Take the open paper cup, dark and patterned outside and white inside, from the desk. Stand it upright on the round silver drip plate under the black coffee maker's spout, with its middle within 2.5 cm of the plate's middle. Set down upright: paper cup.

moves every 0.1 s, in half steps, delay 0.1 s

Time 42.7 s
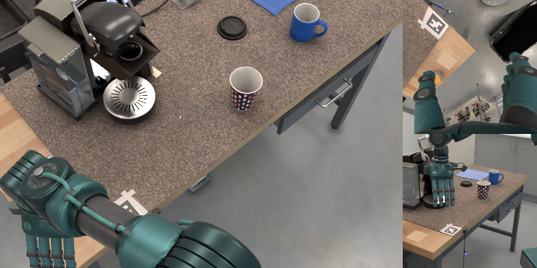C560 R436754341500600500493500400126t500424645i535574647m512574647r488574647l465574647

hold
R505502504501508503500
R515502512503518503500
R528504522504532508500
R540508533507546511500
R552510539507560515500
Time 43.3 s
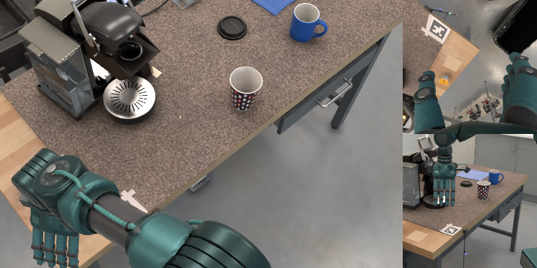C560 R440755344496600503475502403126t500424645i535574647m512574647r488574647l465574647

R560510546507568517500
R565510550508574520500
R567514551507576522500
R571514552507576523500
R571514552505574523500
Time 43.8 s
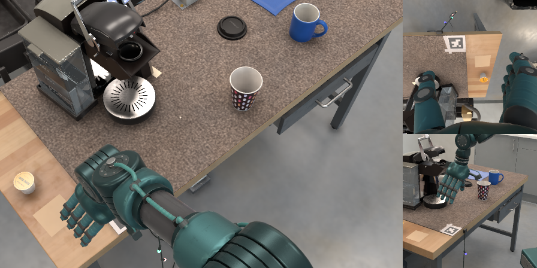C560 R457758357484597516421497439126t500424645i535574647m512574647r488574647l465574647

R572514550504574525500
R570514549504572525500
R571516552504572525500
R573518552504574527500
R571516552505572529500
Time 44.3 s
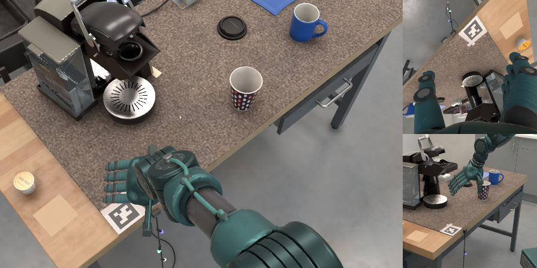C560 R476762371479592533403477502126t500424645i535574647m512574647r488574647l465574647

R573516552504572531500
R573518552504570533500
R573520552505570534500
R571520552505570535500
R569520551506568538500
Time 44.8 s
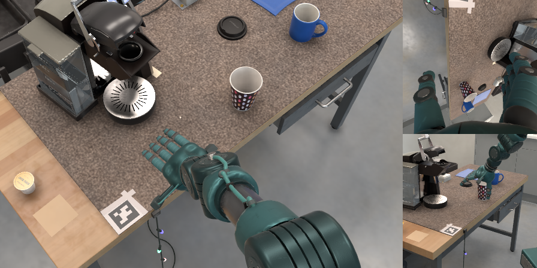C560 R496767385480584550436450558126t500424645i535574647m512574647r488574647l465574647

R571522552507566541500
R569522551507566541500
R567522551507564542500
R565524552510564546500
R561524550511560548500
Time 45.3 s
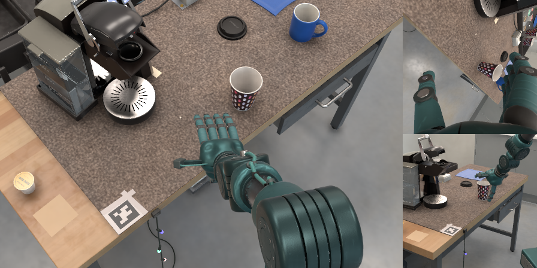C560 R515773400485573566503433574126t500424645i535574647m512574647r488574647l465574647

R559524550512558551500
R557524549513556553500
R550524547513554553500
R547526548515552556500
R543528547518550559500
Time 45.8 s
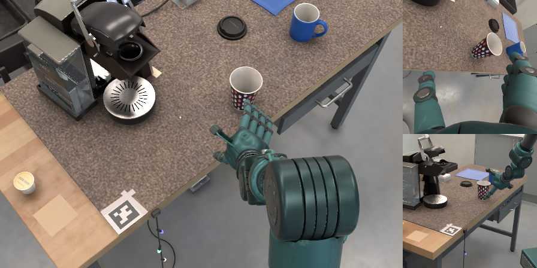C560 R530779413492559580568445548126t500424645i535574647m512574647r488574647l465574647

R536528542519544562500
R530528542520542564500
R519524536518536559500
R513522530518528553500
R508518520515520541500
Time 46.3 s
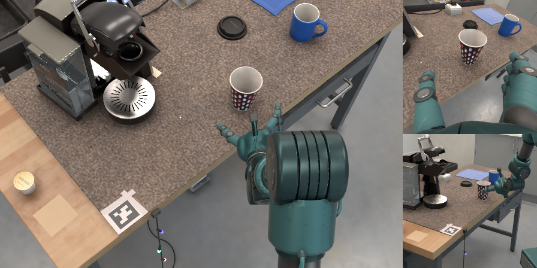C560 R538785424496541591599489509126t500424645i535574647m512574647r488574647l465574647

R504514512510512531500
R500508506507506517500
R501502504
R499500502499500502500
R500500500
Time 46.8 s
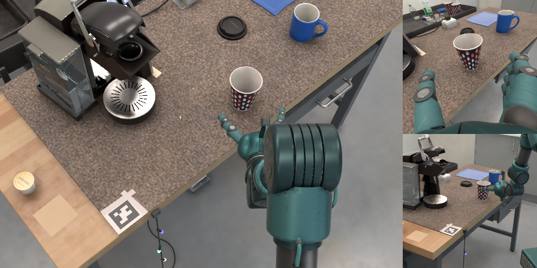C560 R539788427497534594600508501126t500424645i535574647m512574647r488574647l465574647

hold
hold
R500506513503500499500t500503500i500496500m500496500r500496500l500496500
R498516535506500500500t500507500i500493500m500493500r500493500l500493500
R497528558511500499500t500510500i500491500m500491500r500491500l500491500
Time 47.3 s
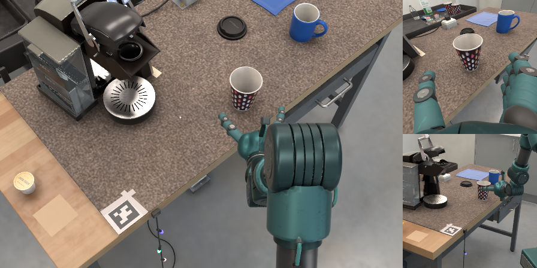C560 R539789429497533594600508501126t500426645i535571647m512571647r488571647l465571647

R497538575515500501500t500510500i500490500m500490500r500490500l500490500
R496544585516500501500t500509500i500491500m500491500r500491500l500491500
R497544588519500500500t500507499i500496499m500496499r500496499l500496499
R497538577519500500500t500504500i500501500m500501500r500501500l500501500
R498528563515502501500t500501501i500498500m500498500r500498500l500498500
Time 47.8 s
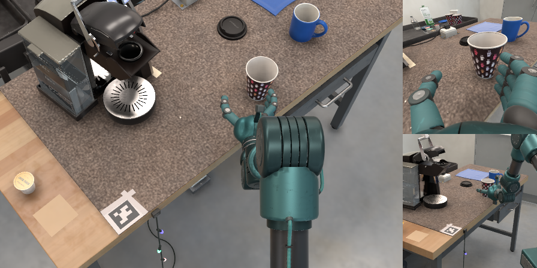C560 R538799450496519598600508502102t500439645i535559647m512559647r488559647l465559647

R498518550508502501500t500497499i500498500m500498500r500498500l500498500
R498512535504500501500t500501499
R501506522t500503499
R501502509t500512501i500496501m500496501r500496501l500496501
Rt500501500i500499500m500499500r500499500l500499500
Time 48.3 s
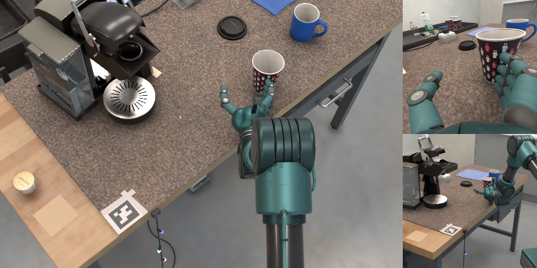C560 R538803461497514599600509502099t500440645i535557647m512557647r488557647l465557647

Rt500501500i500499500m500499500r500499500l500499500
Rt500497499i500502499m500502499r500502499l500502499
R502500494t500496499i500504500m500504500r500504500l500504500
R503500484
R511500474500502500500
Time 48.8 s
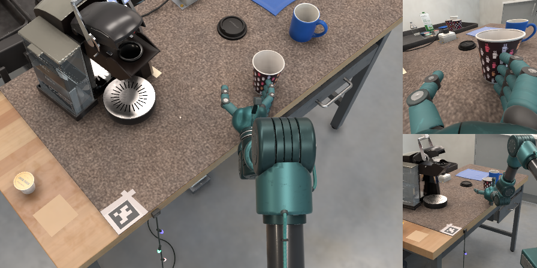C560 R538803460497514599600509502100t500440645i535558647m512558647r488558647l465558647

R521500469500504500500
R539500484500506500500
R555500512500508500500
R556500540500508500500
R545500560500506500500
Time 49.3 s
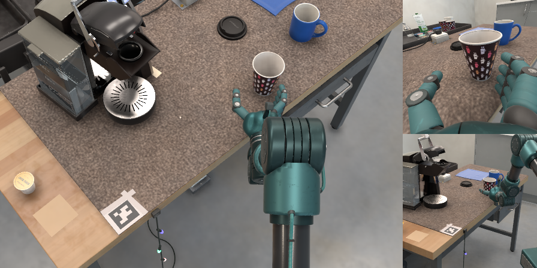C560 R548802457502514599600509497103t500439644i535560647m512560647r488560647l465560647

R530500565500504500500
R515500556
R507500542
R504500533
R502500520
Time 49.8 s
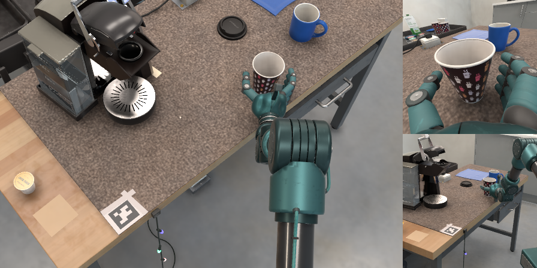C560 R554802472504514599599509495103t500439644i535560647m512560647r488560647l465560647

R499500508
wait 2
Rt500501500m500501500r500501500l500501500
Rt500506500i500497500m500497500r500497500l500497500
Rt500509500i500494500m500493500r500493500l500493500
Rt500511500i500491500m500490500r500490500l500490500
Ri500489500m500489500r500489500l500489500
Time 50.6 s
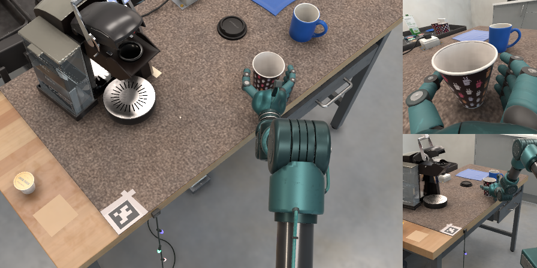C560 R554802474504514599599509495096t500443644i535557647m512557647r488557647l465557647

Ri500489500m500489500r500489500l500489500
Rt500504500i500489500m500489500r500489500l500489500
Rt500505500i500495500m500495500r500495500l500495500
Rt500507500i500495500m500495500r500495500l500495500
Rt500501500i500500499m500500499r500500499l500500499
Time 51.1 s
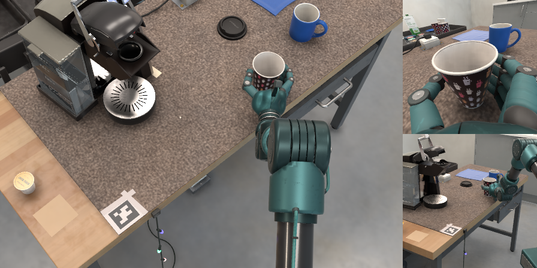C560 R554802474504514599599509495073t500451644i535542647m512542647r488542647l465542647

Ri500499500m500498500r500498500l500499500
R500496500m500499500
R498490499t500502500i500497500m500497500r500496500l500497500
R490480492t500503500
R477470486500498500500m500497500l500497500
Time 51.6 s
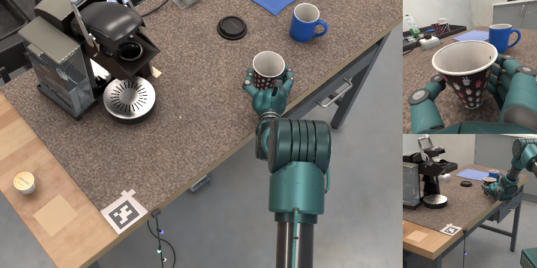C560 R554802474504514599599509495072t500451644i535541647m512541647r488541647l465541647

R459464478500494500500r500498500
R442468465500492500500
R426472458500490500500
R414476454500488500500
R413482451500486500500
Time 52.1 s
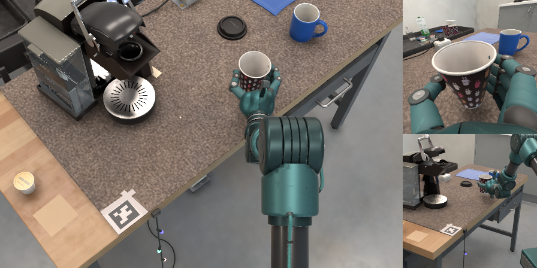C560 R541793466498514599600509500070t500451644i535539646m512539647r488540647l465539647

R409484450500486500500
R409490452500486500500
R405492450500484500500
R406494453500484500500
R406494453500484500500
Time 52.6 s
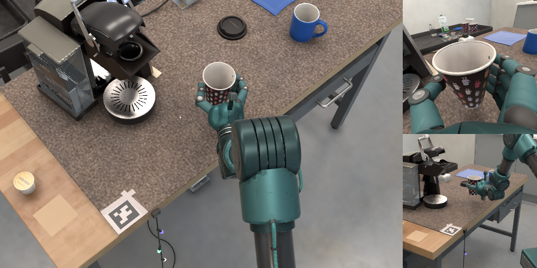C560 R516790453486514598599509513070t500452644i535539646m512539647r488539647l465539647

R406498455500484500500
R405498457500484500500
R404500459500484500500
R403500462500482500500
R407502468500484500500
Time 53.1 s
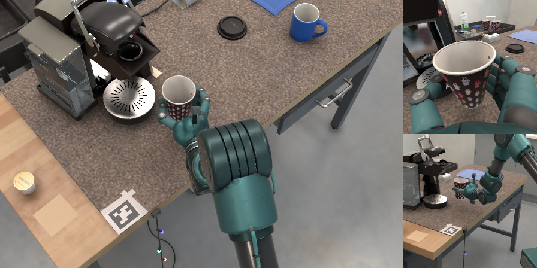C560 R490789441471514595596509528069t500452644i535539646m512539647r488539647l465539647

R416502473500486500500
R430504482500488500500t500504500i500498500r500498500l500498500
R446504490500490500500
R465504497
Rm500498500
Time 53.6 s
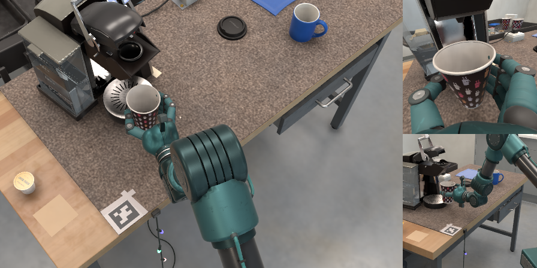C560 R470789435460514591592509539069t500452644i535538647m512539647r488539647l465538647

Rr500498500
R500500500
hold
hold
R497500509
R489500526
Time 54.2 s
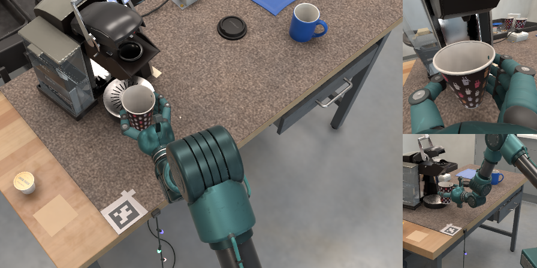C560 R468790435460514590591509540068t500453644i535538647m512538647r488538647l465538647

R481500544
R477502555
R475502559
R475502561
R477500555
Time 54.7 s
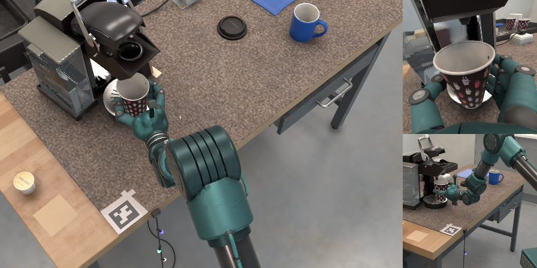C560 R463790447460514590591509540067t500453644i535538647m512538647r488538647l465538647

R481504544
R488508530
R492514516
R497514508
R499512504
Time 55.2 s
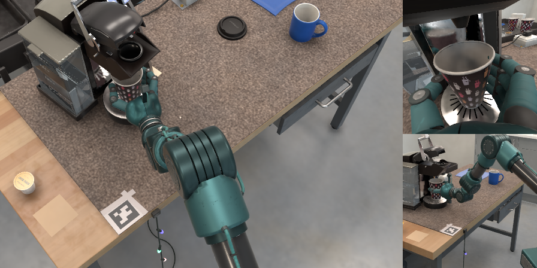C560 R459792457460514590591509540067t500453644i535538647m512538647r488538647l465538647

R500508500
hold
Rt500503500i500498500m500498500r500498500l500498500
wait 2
Rt500501500i500499500m500499500r500499500l500499500
Rt500499500i500501500m500501500r500501500l500501500
hold
Rt500499500i500502500m500502500r500502500l500502500
Rt500499500i500502500m500502500l500502500
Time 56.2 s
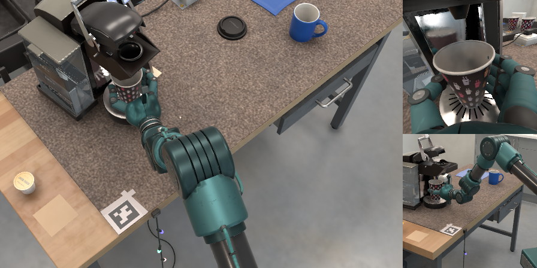C560 R458794458460514590591509540069t500452644i535539647m512539647r488539647l465539647

Rt500498500i500503500m500502500r500502500l500502500
Rt500494500i500506500m500506500r500506500l500506500
Rt500489500i500512500m500511500r500511500l500512500
Rt500489500i500513500m500513500r500513500l500513500
Rt500493500
Rt500498500
Rt500501500
